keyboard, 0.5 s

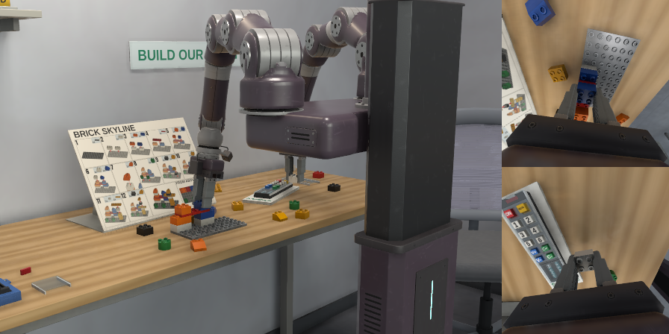R 141 406 1908, -1 100 0, 84 0 -55, 31. L -136 411 1610, -13 98 -11, 68 1 -73, 31. Base. Camera 1261, 0 19 98, 100 1 0

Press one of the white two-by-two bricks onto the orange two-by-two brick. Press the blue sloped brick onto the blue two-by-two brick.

R> x31 L> s1 z12
